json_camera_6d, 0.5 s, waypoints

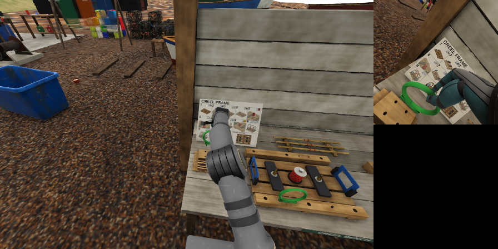R 152 33 869, 0 76 65, 14 -64 75, 1, tips 13 28 105, 13 47 106, 6 38 53. Base. Camera 815, 0 -76 -65
{"arm": {"position": [0.152, 0.033, 0.869], "rotation": [-0.991, -0.088, 0.105, 0.137, -0.641, 0.755], "gripper": 0.001, "thumb": [0.013, 0.028, 0.105], "index": [0.013, 0.047, 0.106], "middle": [0.006, 0.038, 0.053]}, "base": [0.000, 0.000, 0.000]}

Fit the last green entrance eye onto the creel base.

{"arm": {"position": [0.151, 0.033, 0.869], "rotation": [-0.991, -0.089, 0.105, 0.137, -0.641, 0.755], "gripper": 0.000, "thumb": [0.014, 0.040, 0.100], "index": [0.015, 0.035, 0.101], "middle": [0.006, 0.038, 0.053]}, "base": [0.003, -0.027, 0.000]}
